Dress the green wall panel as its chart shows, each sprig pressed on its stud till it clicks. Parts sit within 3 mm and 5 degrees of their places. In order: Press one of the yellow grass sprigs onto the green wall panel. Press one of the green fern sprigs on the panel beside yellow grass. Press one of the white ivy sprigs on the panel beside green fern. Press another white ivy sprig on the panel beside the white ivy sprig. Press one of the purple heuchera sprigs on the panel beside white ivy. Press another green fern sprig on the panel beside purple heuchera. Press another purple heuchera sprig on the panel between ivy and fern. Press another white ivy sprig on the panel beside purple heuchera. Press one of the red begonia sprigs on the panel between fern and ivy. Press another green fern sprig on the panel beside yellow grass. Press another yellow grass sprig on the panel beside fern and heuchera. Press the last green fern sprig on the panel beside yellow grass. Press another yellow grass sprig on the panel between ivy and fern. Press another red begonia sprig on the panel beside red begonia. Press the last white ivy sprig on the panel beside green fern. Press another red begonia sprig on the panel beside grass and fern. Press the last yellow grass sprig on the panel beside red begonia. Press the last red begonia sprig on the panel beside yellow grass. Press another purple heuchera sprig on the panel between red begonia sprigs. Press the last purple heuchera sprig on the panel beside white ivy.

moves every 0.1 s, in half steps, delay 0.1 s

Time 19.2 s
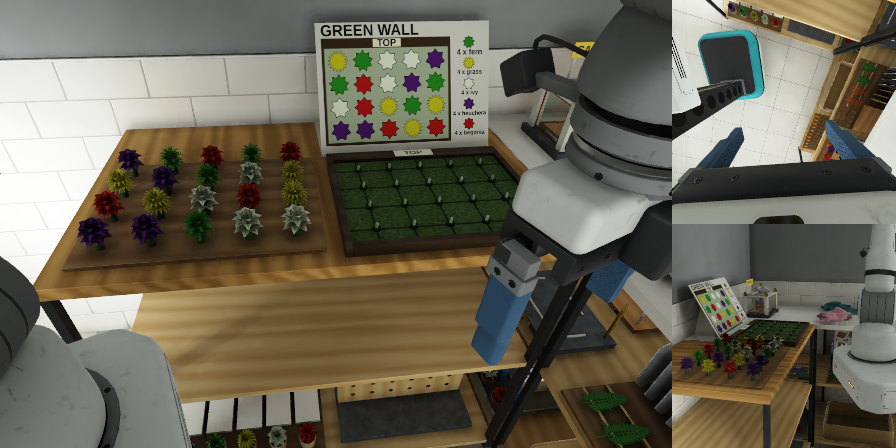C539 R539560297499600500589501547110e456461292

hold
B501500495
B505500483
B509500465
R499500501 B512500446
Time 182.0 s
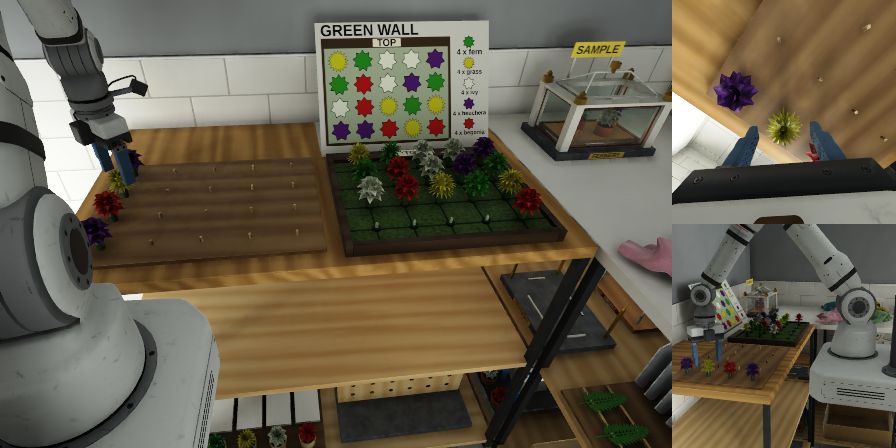C539 R394611422500600500579499438068e413479366

R501524498
R500510500
hold
hold
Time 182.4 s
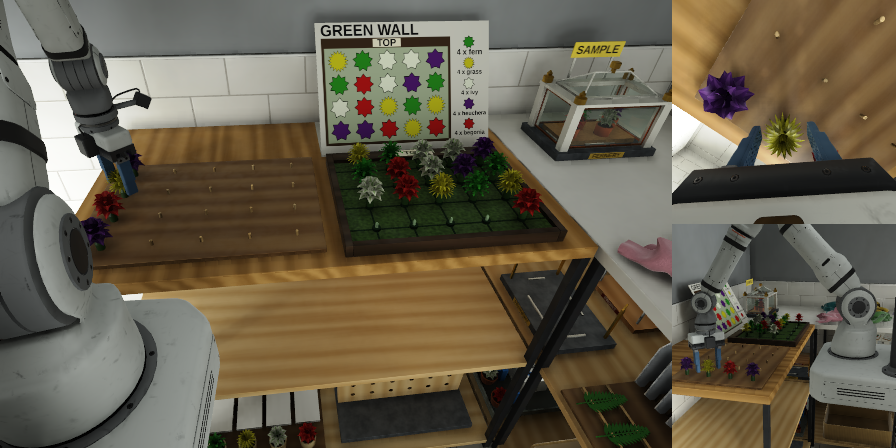C539 R394616422500600500579500438060e412482370

R500498500502500501480
hold
hold
hold
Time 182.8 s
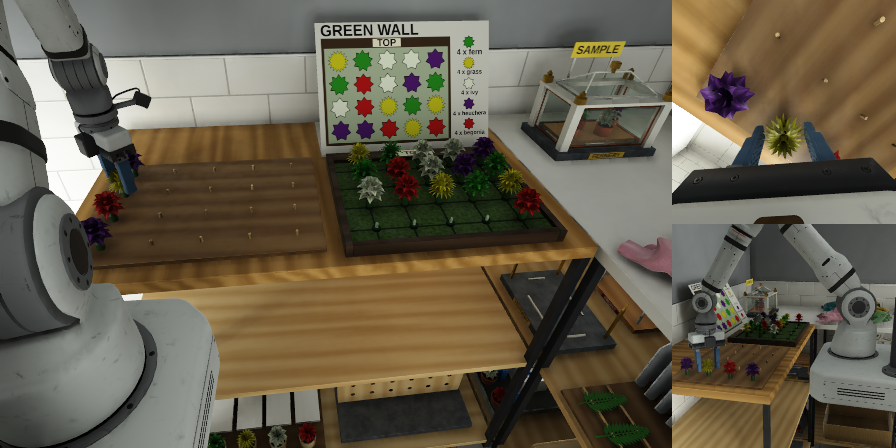C539 R394616422500600501579500438052e412482370

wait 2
R501482498
R503460499
R510440498
R519426498498500499500
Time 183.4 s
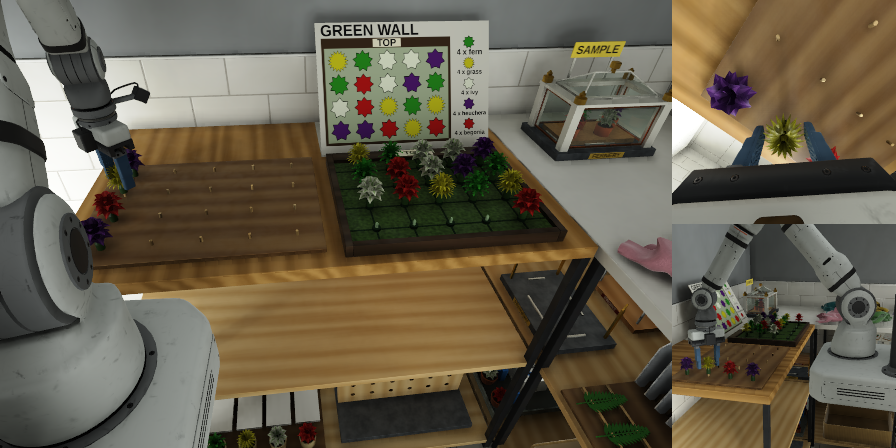C539 R394612422500600501579501438052e413480367

R542420496
R566426492
R587448489
R601472489
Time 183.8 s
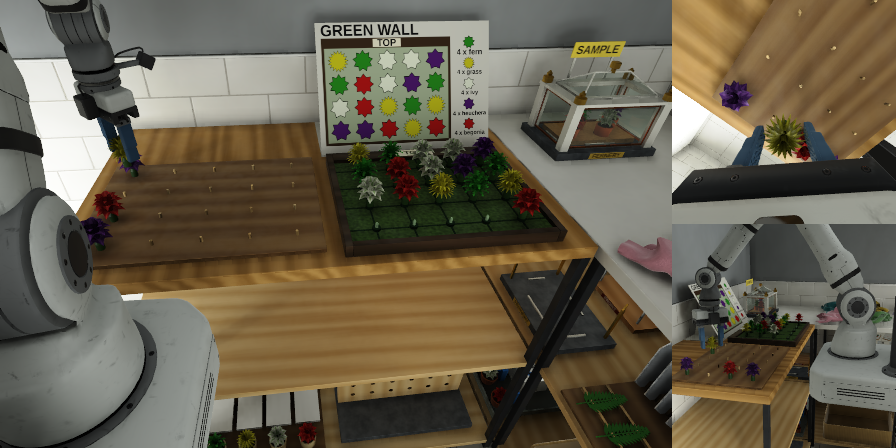C539 R406594421500600500579500439052e423470355

R608490488
R608498488
R609500486
R611500487
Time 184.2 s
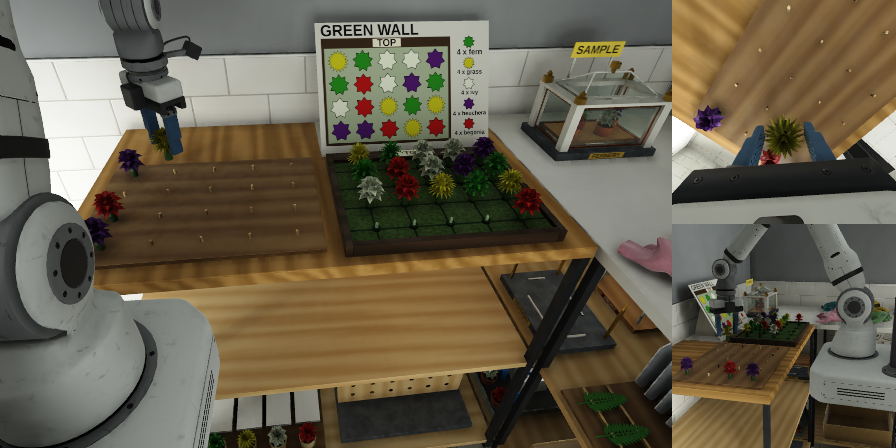C539 R426592419499600500579500438052e431468352

R611502487
R611502487
R611500487
R611500487
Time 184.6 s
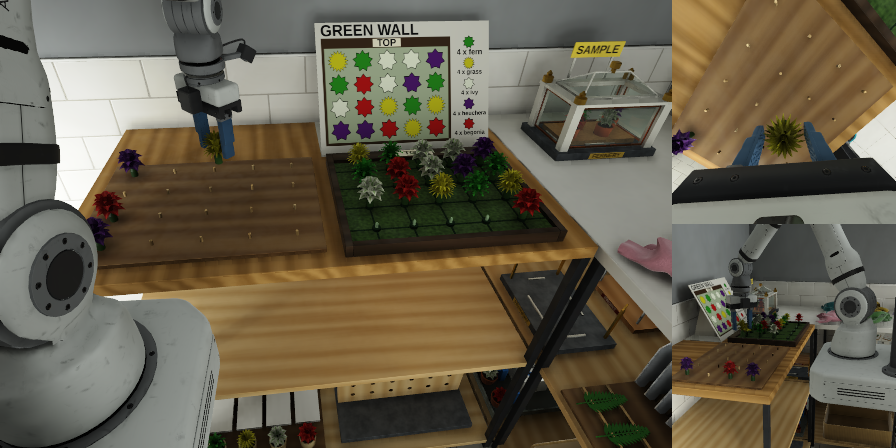C539 R453592416499600500579501438052e443468350

R610502488
R610502488
R611500487
R611500487
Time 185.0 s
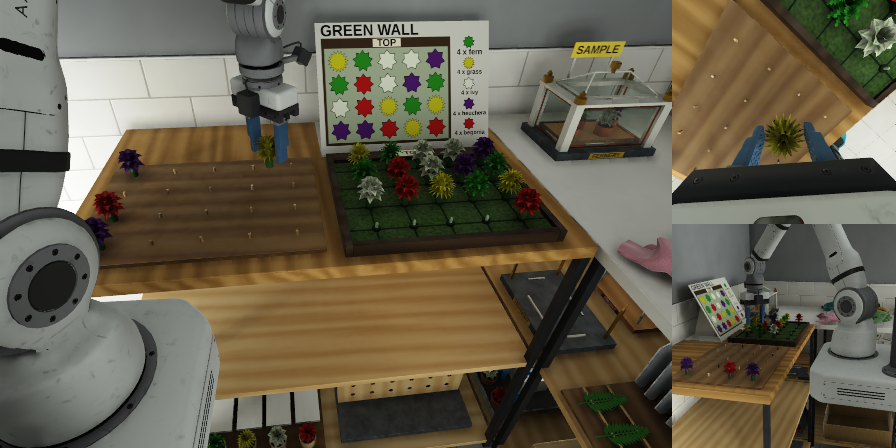C539 R476592413499600500579501438052e453470350

R611502487
R610502488499500497500
R611500487
R609500486
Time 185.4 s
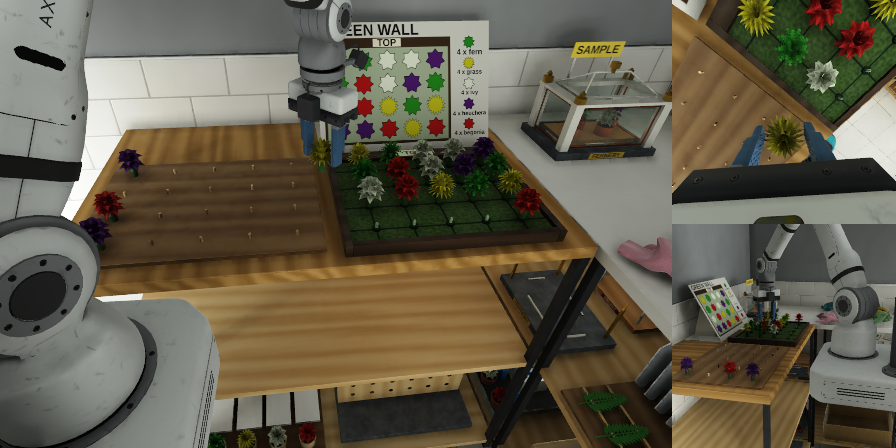C539 R497592411499600500579501438052e461472351

R609500486
R608500488
R610500488
R610500488
